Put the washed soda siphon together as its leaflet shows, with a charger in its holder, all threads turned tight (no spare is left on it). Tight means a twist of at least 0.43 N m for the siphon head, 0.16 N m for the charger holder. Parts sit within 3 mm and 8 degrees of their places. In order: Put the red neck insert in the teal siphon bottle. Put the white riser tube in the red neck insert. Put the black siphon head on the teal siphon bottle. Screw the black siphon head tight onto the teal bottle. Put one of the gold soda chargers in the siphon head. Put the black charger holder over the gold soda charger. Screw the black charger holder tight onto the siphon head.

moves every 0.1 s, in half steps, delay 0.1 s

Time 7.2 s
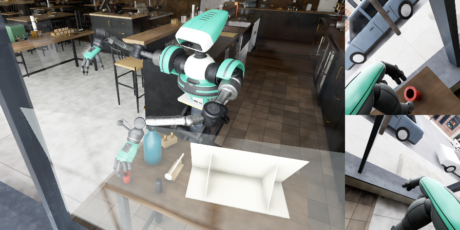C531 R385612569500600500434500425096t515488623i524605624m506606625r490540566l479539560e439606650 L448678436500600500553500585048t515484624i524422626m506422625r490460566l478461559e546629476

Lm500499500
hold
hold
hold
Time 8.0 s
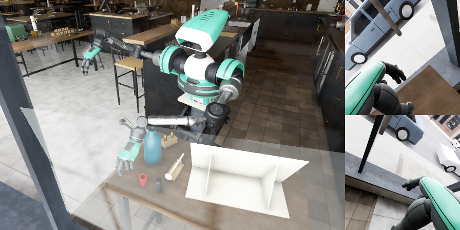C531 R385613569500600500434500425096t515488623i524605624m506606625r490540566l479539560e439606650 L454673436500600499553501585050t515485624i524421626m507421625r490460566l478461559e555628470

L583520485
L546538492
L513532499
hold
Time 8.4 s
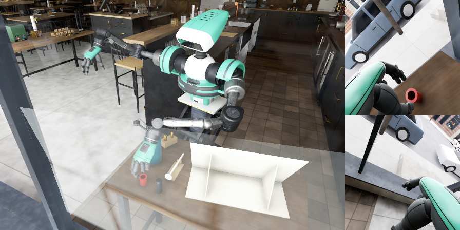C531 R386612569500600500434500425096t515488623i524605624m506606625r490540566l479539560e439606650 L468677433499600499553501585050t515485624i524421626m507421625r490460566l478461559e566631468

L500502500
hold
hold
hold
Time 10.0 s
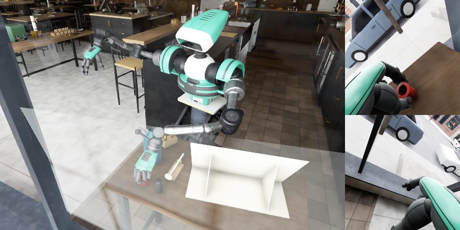C531 R385612569500600500434500425096t515488623i524605624m506606625r490540566l479539560e439606650 L468686433499600499552501585025t515474625i524434626m507434626r490460566l478461559e567634469

Lt500494498i499505498m500503498r500500498l501500499
Lt501487497i499506498m499505498r500500497l501500497
Lt501486496r500500497
Li499507499m500505499r500500497l501500497
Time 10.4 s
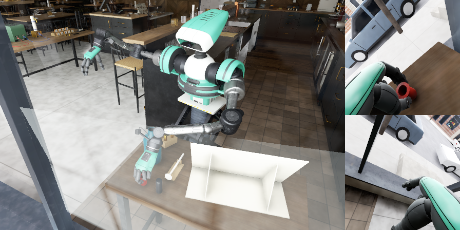C531 R385612569500600500434500425096t515488623i524605624m506606625r490540566l479539560e439606650 L468686433499600499552501585023t515473624i524435625m506435625r490460564l479461557e567634469

Lt501488497i499508498m500506498r500500497
Lr500500497l501499498
Lr500500497l500500498
hold
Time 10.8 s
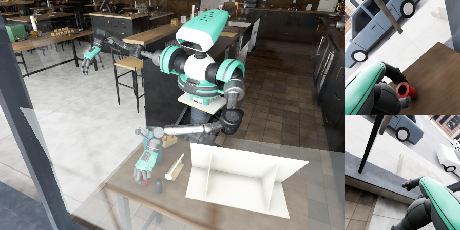C531 R385612569500600500434500425096t515488623i524605624m506606625r490540566l479539560e439606650 L468686433499600499552501585022t515473624i524436626m506436625r490460561l479460555e567634469

Lr500499497l500500498
L500494500
L499488502
L500466504r500499499l500499499
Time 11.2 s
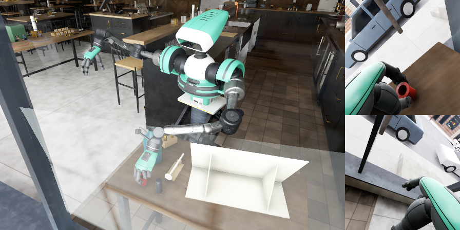C531 R385612569500600500434500425096t515488623i524605624m506606625r490540566l479539560e439606650 L468685433499600499552501585022t515473624i524436626m506436625r490459558l479460552e567634469

L504440512
L505408526e510464487
L509386544t502488497r499499499l500499499
L513378561
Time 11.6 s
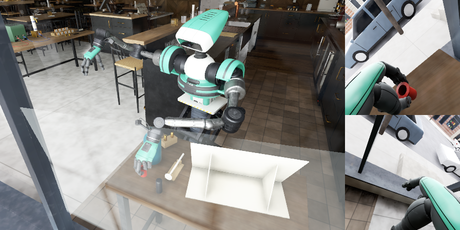C531 R385612569500600500434500425096t515488623i524605624m506606625r490540566l479539560e439606650 L469669438499600499552502585022t515473624i524436626m506436625r490459557l478459551e568628466

L515380572
L516382581
L517388588e490458492
L519396595e485458494
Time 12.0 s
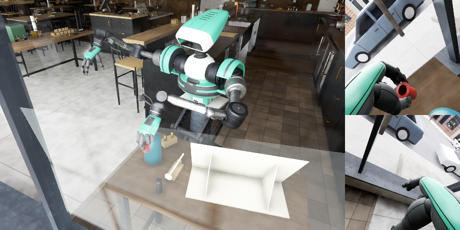C531 R385612569500600500434500425096t515488623i524605624m506606625r490540566l479539560e439606650 L472646453498600498552502585022t516473624i524436626m506436625r490458556l478459551e569621465

L521406605e477462499
L518438597e475478503
L513486572e486496503
L508518540
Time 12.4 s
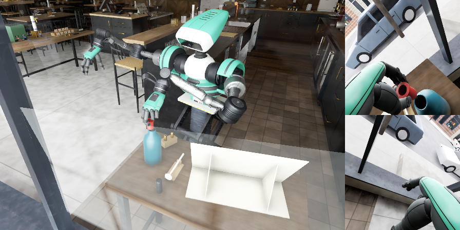C531 R385612569500600500434500425096t515488623i524605624m506606625r490540566l479539560e439606650 L476634471498600498552503585022t516473624i524436626m506436625r490458556l478459551e565617465

hold
hold
L500500500
hold
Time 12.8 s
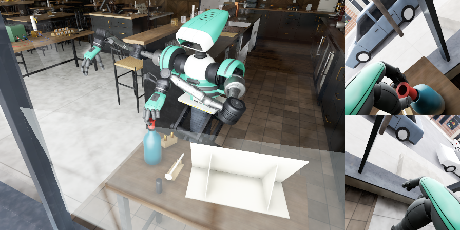C531 R385612569500600500434500425096t515488623i524605624m506606625r490540566l479539560e439606650 L477636473499600499552502585022t516473624i524436626m506436625r490458556l478459551e565618465

hold
L503504503489500506500
L504510506478500513500
L507512509473502515500
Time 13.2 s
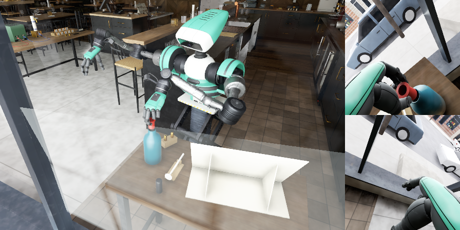C531 R385612569500600500434500425096t515488623i524605624m506606625r490540566l479539560e439606650 L477637473495600492552510585022t516473624i524436626m506436625r490458556l478459551e566618465

L506512511478500513500
L505510508486500508500
L503510503
L502506501
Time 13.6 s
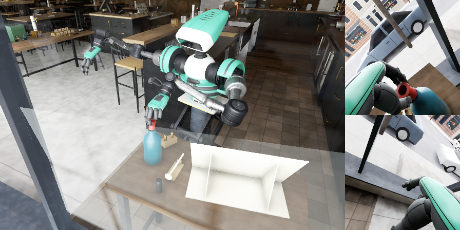C531 R385612569500600500434500425096t515488623i524605624m506606625r490540566l479539560e439606650 L477639475489598481552522583022t516473624i524436626m506436625r490458556l478459551e569620464

L503504503
L502502505
L502500505
L501502503503500499500
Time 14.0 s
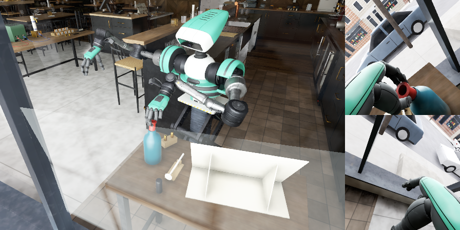C531 R385612569500600500434500425096t515488623i524605624m506606625r490540566l479539560e439606650 L478640475489598481551522583022t516473624i524436626m506436625r490458556l478459551e569620465

L499504497506500496500
L496508494512500492500
L495506492516500491500
L495506492517500489500
